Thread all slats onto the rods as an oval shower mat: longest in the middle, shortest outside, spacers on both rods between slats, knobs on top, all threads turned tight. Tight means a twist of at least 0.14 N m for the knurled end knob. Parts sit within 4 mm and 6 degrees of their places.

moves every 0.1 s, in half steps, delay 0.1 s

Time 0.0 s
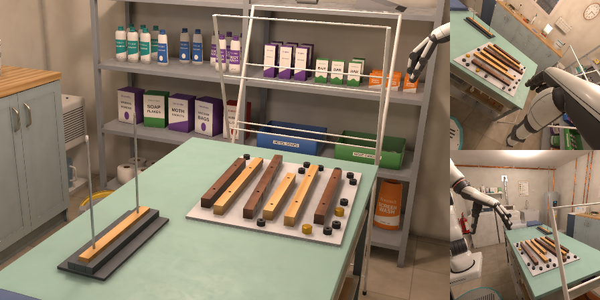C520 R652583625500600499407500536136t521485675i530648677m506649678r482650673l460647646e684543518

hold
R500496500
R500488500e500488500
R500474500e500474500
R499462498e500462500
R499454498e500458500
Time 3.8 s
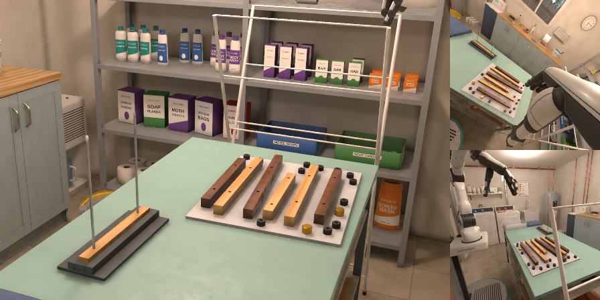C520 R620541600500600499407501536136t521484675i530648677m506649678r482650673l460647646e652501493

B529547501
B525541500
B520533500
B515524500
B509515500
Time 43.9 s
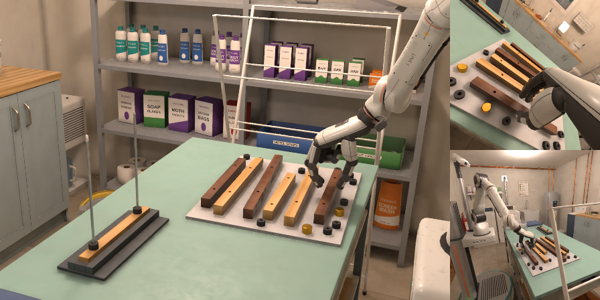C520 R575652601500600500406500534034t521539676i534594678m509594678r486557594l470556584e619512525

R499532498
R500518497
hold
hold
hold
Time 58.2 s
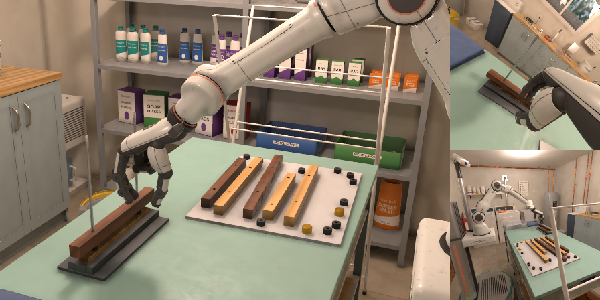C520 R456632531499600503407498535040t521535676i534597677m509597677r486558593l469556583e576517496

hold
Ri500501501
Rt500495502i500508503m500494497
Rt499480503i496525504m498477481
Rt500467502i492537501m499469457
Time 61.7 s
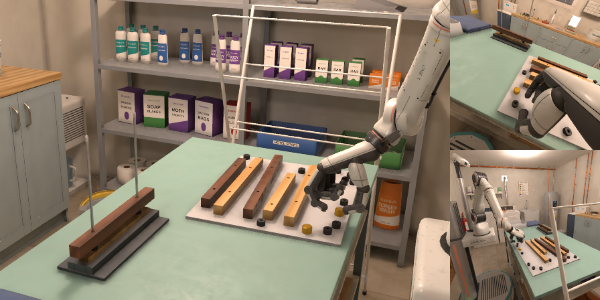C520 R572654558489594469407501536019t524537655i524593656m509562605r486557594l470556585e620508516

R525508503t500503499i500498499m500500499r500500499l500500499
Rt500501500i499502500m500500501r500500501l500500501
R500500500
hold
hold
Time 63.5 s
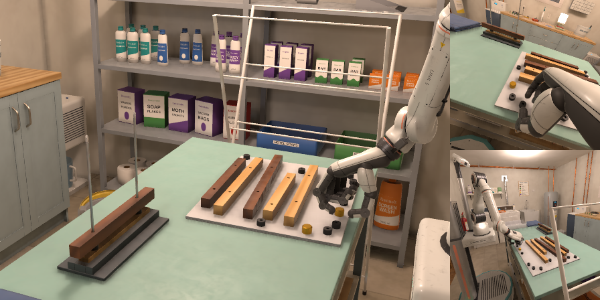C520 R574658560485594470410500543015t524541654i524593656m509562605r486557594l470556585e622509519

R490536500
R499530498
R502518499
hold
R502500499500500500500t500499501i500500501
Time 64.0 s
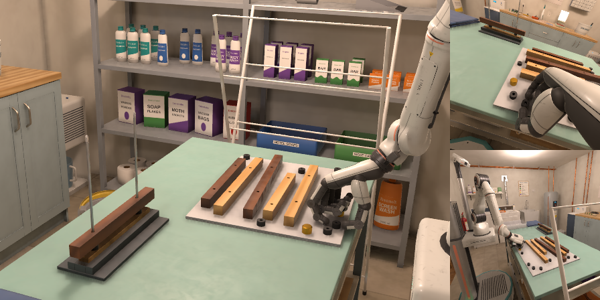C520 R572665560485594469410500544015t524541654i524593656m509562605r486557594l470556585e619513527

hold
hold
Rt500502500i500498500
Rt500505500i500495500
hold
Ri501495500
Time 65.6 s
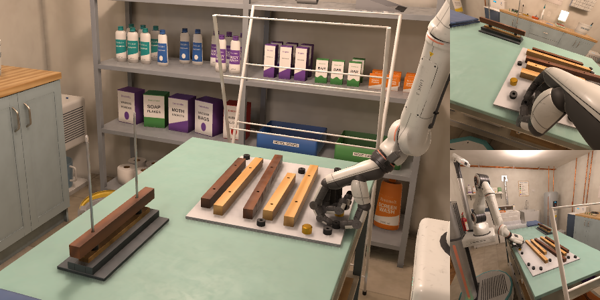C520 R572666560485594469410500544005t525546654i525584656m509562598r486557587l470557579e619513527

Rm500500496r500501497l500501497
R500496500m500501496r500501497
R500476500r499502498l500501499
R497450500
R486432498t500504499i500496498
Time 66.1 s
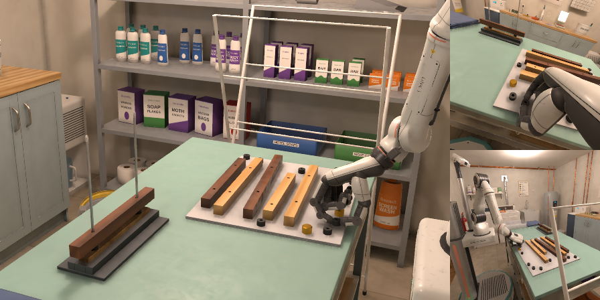C520 R572662560485594469410500544006t525546654i525584657m509563592r486559583l469558575e620512525

R469426499i501496498r500501499l500500499
R441430502500498500500t501505499i501495498m500501498r500502498
R418442505i501494498r500502497l500501498
R406448506498498501500t501506498m500501498
R407450503t501507497i501493497
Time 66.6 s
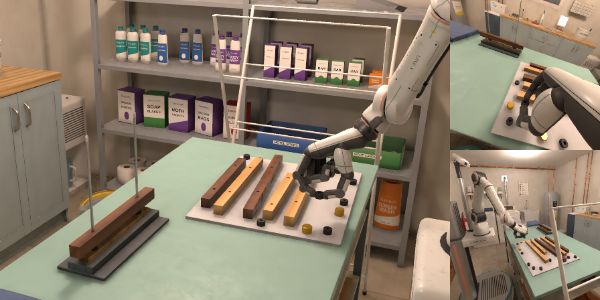C520 R557644561486594469410501543006t525547654i525584657m509564591r486561580l469559573e618505509

R405450504500498503500m500500499l501500499
R404448506
R408450505
R408450505500500503500
R406450506
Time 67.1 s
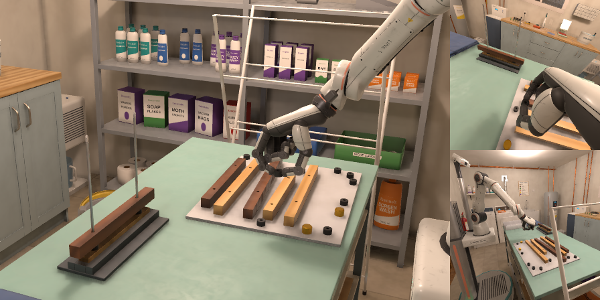C520 R531631562487594469409501542005t525547654i525584657m509564589r486561580l469559572e612505506

R406450506500498503500
R408448505
R408450505
R408450505502500503500
R408450505
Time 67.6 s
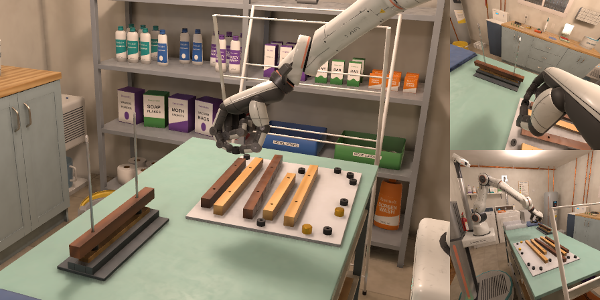C520 R505617564487594468409501540005t525547654i525584657m509564589r486561580l469559572e605507507

R408448505501498504500
R408450505
R408452505
R406448506501500502500
R409450506501498502500
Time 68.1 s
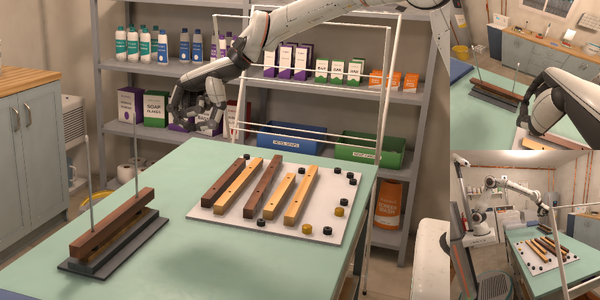C520 R479604566487594468408501539005t525547654i525584657m509564589r486561580l469559572e594512511

R408450505
R410450504
R418454505
R437464503501500504500
R454474502
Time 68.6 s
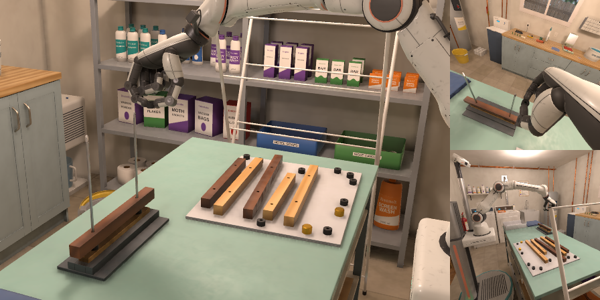C520 R455591568488594468407501538005t525547654i525584657m509564589r486561580l469559572e579523517

R480486503
Rt500506498m500500499
Rt500505499i501494497
Rt501502499i501497498
R502498499m500500502r500500501l501499501
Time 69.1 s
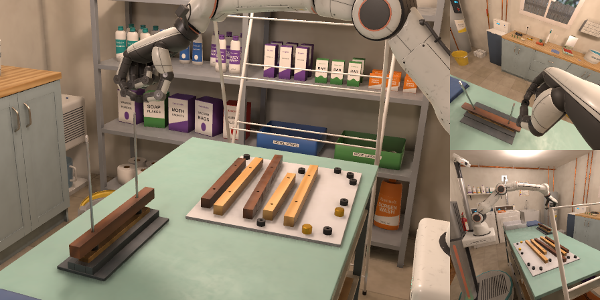C520 R450589568487594468407500538005t524547654i525584657m509564589r486561580l469559572e574527519

Rt501503499m500499503r500499501l501499502
Rr500499502
R504496499
hold
hold
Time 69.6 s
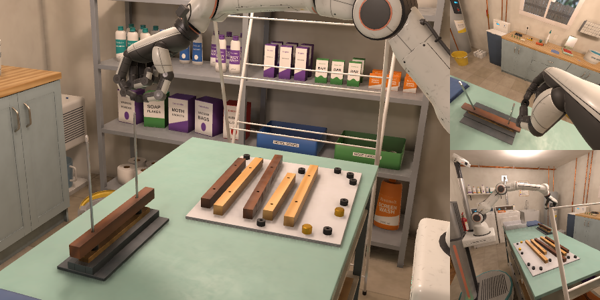C520 R450589568487594468407500538006t525546654i526584656m509563591r486560582l469558574e575527519

hold
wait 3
R495504481
R489510466
R488516464t500504499m500500501
R491518474
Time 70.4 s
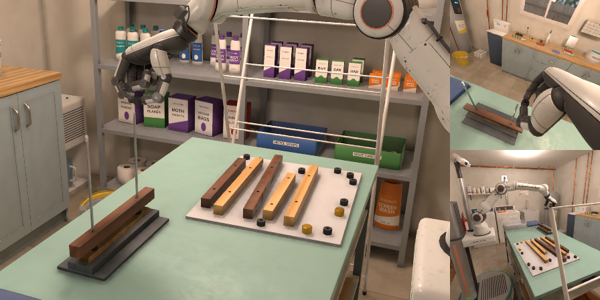C520 R449590565487594468407500538006t525546654i526584656m509563591r486560582l469558574e574526517

R497518487
R501514494
R502508499t501503499
hold
hold
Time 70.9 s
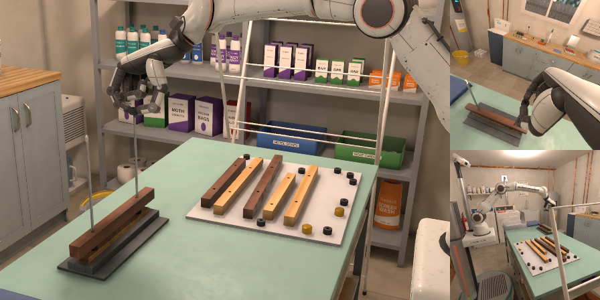C520 R447595561487594468407500538005t524546654i526584656m509563592r486560582l469558574e574526516

hold
R502518499
R502542499
R502570499t500504499
R502588499
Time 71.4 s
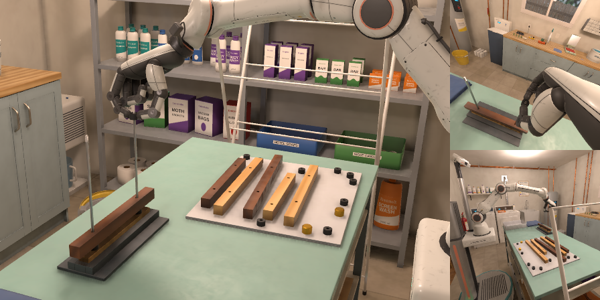C520 R447599561487594468407500538005t525546654i526584656m509563592r486560582l469558574e573527516

R504600499500500500500i500495498m500500499r499500499
R503602500t501505498m500501498r499501498l500501499
R503602500t501506498i501494498
R502602499t501507497i501494497m500501498r500501498l500501499
R502596499t501508497i501493497
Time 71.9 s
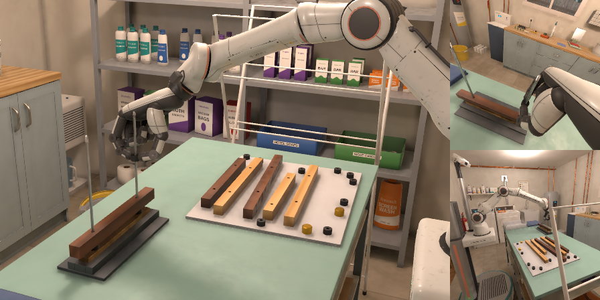C520 R447626561488594468407500537006t525547654i525584656m509564591r485561581l469559573e569533519

R502588499
R503566500l501500499
R503542500
R502518499
R502504499t501506498i501494497
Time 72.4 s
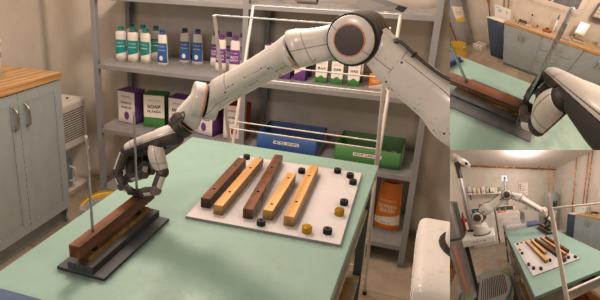C520 R447648561487594468407500537005t524547654i525583656m509564589r486561580l469560572e564541523

Rt501505499i501495498
Ri501494497
Ri501495498
Rt500502499i500498499
Rt500499500i500501500
Rt500499500i500501500
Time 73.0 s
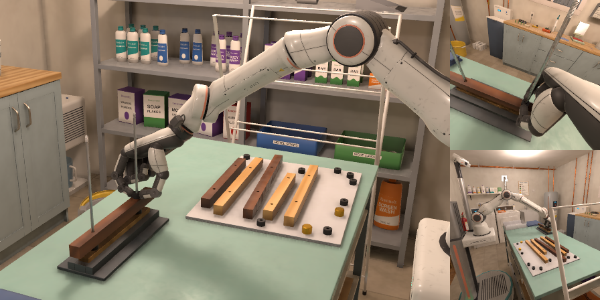C520 R447648561487594468407500538006t525546654i525584656m509564589r486561579l469560572e564541523

Rt500498500i500502500
Rt500497500i500503500
R503496500t500494501i499508500m500499502r500499502l500499502
R508482514t499490502i498510500m500499508
R517466529t499491502i499506500m500497511r500497508l501497507
R538462544500504500500t500499500m500499510r500498506l501498504
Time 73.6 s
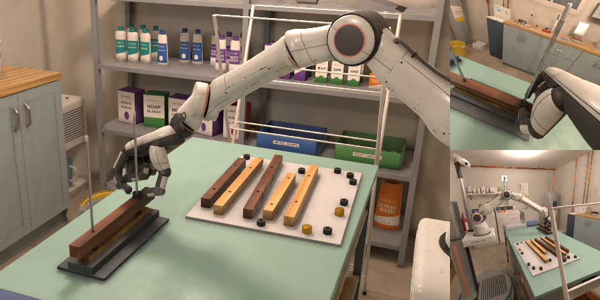C520 R448646563487594468407500538019t524537655i524594656m509563595r486560582l468558574e564540523

R560474549500508500500m500500507l501498507
R582490535500512500500t500503499m500500504r500500503l501499506
R599504520499514498500
R607510514499516498500m500500501r500500503
R608512513499518498500m500500501r500500503
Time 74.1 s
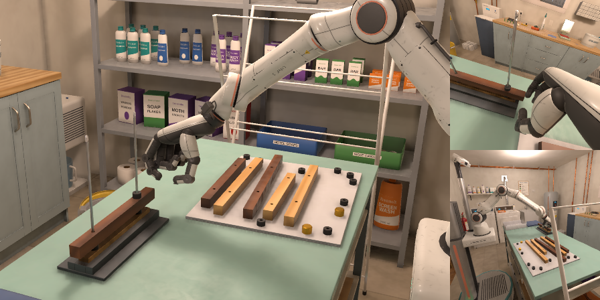C520 R468643573483594470412499547018t524538654i524595656m509561604r486558590l470555583e575530524

R607512511500518497500r500500503l500500501
R608514510500518497500
R608512510499516498500r500499502
R610514512499516498500l501500500
R607514511500516497500
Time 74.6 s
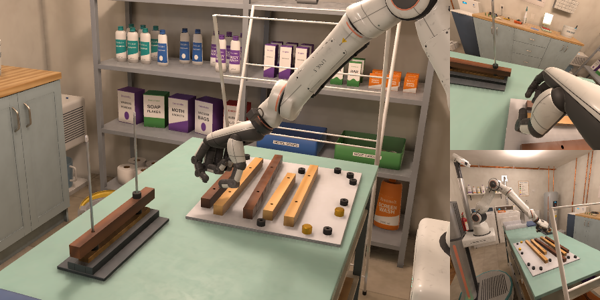C520 R497646577477594473422499562018t524539654i524595656m509561605r486557593l469555585e590518521

R607514511499518496500
R607512511498518497500
R606512510499516498500
R606514510500516497500
R610514512500518497500
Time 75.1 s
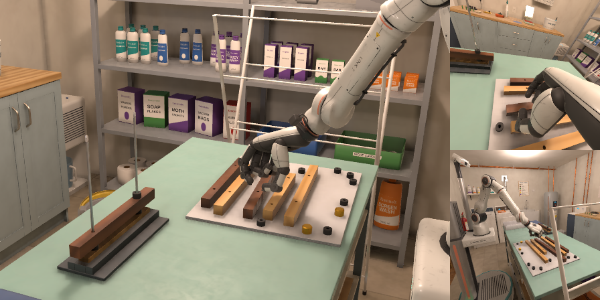C520 R526649580473594478434499575018t524539654i524595656m509561605r486557594l470555585e602512518

R608514513499518498500
R608514510499516498500
R604512511500516497500
R607514511499518496500
R605512513498518497500
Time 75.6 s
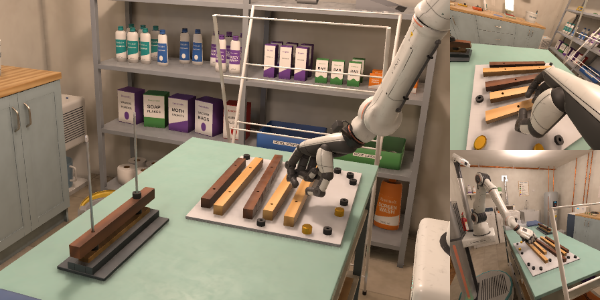C520 R555652584470594483447499585018t524539654i524595656m509561605r486557594l470555585e613508516

R605512513499518498500
R601512511500516497500
R596514510500516497500
R578510510500514497500
R552506506499508498500
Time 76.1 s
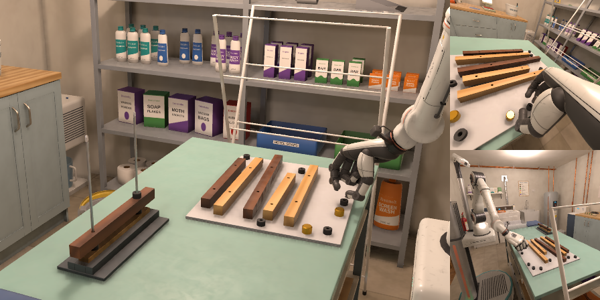C520 R583655588467594487462499593018t524539654i524595656m509561605r486557594l470555585e623507516

R524504502499504498500
R507502500
hold
R498498501500500497500
hold
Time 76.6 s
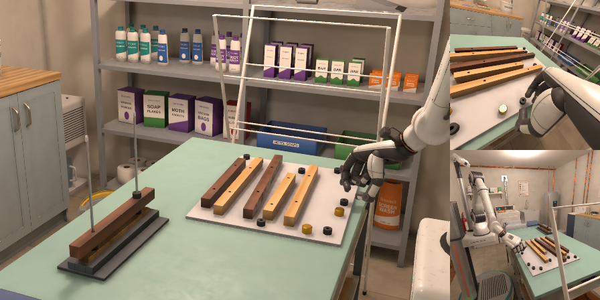C520 R588656588467594488465500594018t524539654i524595656m509561605r486557594l470555585e625508517

hold
hold
hold
hold
R499500498
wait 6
R490506513t500501500i500499500
R479514526t500503499i500497499m500500498r500501498l500500498
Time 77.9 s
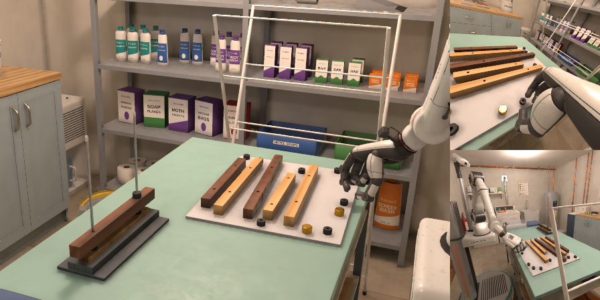C520 R587656589468594488465500594018t524539654i524595656m509561605r486557594l470555585e625508516

R479526526t500501500i500499500m500501500r500501500l501500500
R487532515t500503499i500497499m500500499r500500498l500500499
R495534506t500499500i500499500m500500501r500500501l500500501
R500528500t500502499i500497499m500500499r500500499l500500499
R502516499t500499501i500501501m500500501r500500501l500500501
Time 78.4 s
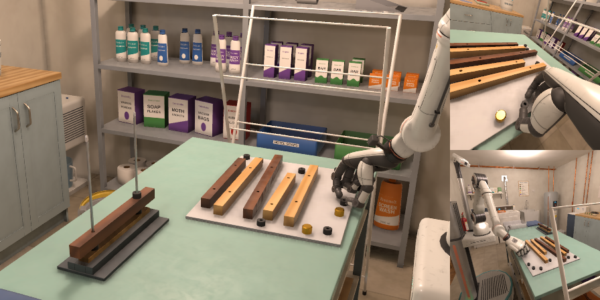C520 R584664593468594487465501594014t524541654i524592656m509562604r486557593l470555584e623513526

hold
hold
hold
Rt500502501i500498501
Rt500505501i500496501
Ri500495500
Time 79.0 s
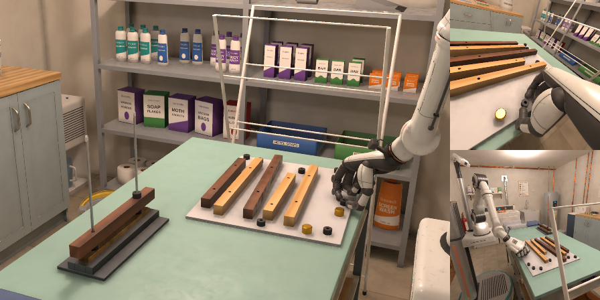C520 R584665594468594488465500594014t524541654i525592656m509561605r486557594l469555585e623514528

Ri501495500
Rt500502500i501495500
Rt500497500i500499500
Rt500500499i500498499m500500499r500500499l501500499
Rt500503498i500496498m500500496r500500496l501501496
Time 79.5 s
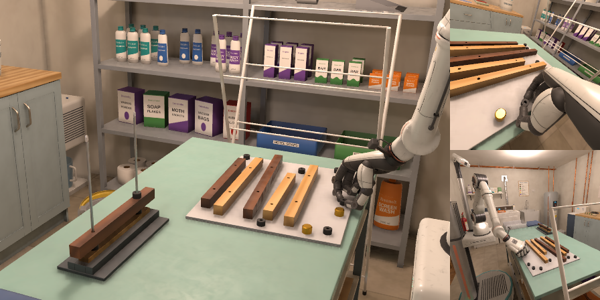C520 R584665594468594488465500594007t525545655i525586657m509561605r486557593l469555585e623514528

Rt500506497i501494497m500500495
Rt500505498i500496498m500500495r500500496l501501496
Rt500504499i500497499m500500495r500500496l501501497
Rt500503500m500500496r500500496l500501497
Rm500500496r500501496l500501497
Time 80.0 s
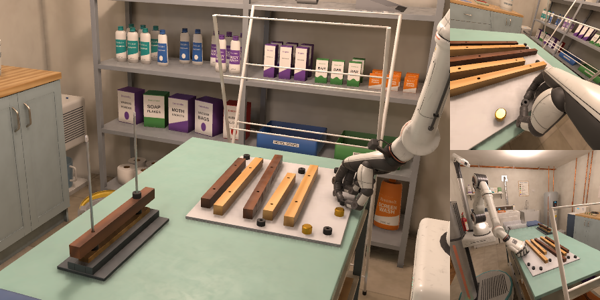C520 R584666593468594488465500594006t524546654i525585656m509562597r486557587l470557579e623514528

R499496498m500501496r499501497l500501497
R499474498r499501497
R498448497
R486430491500496500500t501503499r500502499
R465426484500492500500r500502499
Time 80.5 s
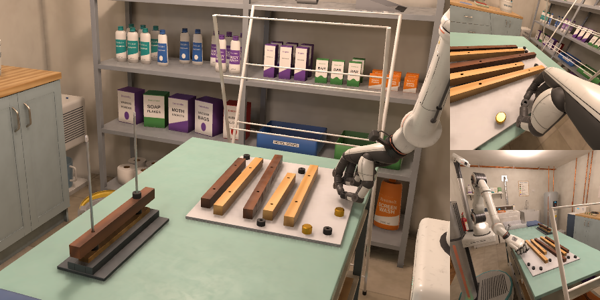C520 R583658593468594488465500594006t524546654i525585656m509563593r486558583l469558575e623511523

R438438472500488500500t501504499i501496499m500501499r500502498l500500499
R415452462500486500500t501505498i501495498m500501498l500501498
R407460458498484501500t501506498m500501497r499501498
R406460456498484501500i501494497
R406460456498482501500t500507498i501493497r500501499l500500499
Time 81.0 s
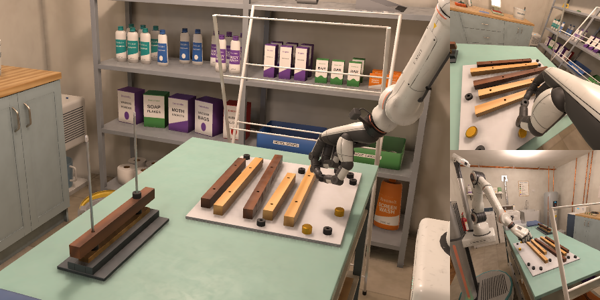C520 R564644584470594485454500589006t525546654i525585656m509564590r486560581l469559573e620504506

R406460456498482501500r500501499
R404460457500482503500
R407460458500484503500
R404458457498484501500
R407460458498484501500
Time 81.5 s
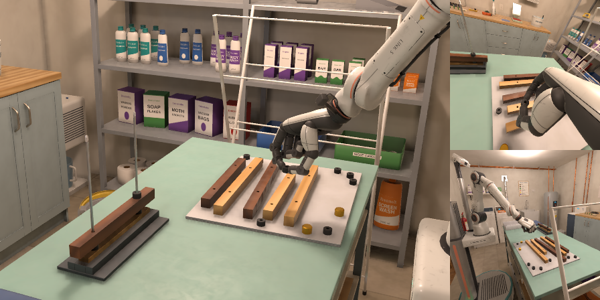C520 R538633572473594480441500581006t525546654i525585656m509564589r486561580l468559573e617502498

R407460458500482503500
R406458456500482503500
R406458456498484504500
R407460458497484502500
R407460458498484501500
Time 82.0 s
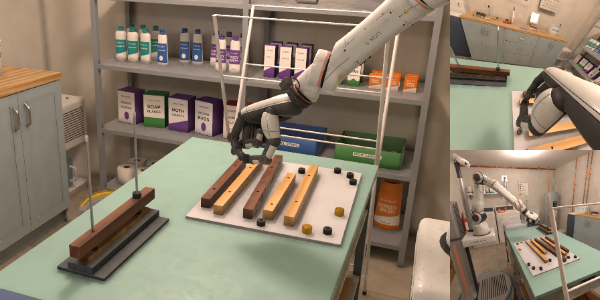C520 R512623561477594476429500571006t525546654i525585656m509564589r486561580l468559573e613503496

R407458458500484503500
R406458456500484503500
R404458457500484503500
R406460456500484503500
R409458456500484503500
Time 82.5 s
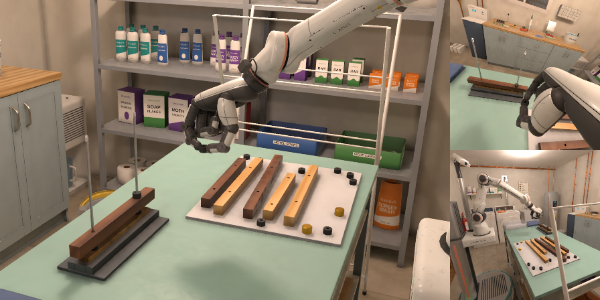C520 R486612549481594473419500559006t525546654i525585656m509564589r486561580l468559573e604505498

R407458458500484503500
R407460458497484502500
R409460456497484502500
R409458456500484503500
R409460456500484503500
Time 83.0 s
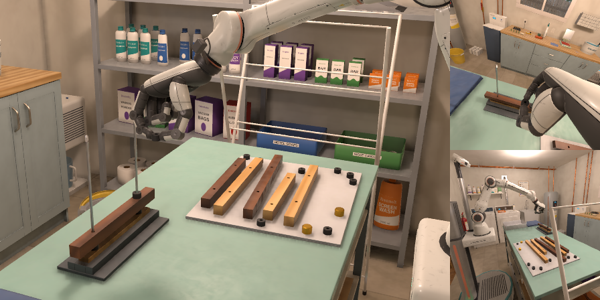C520 R460601537486594470411501545006t525546654i525585656m509564589r486561580l468559573e590510500

R410460458500484503500
R408462459500484503500
R414462460498486504500
R434472470498490504500
R457478480498492504500
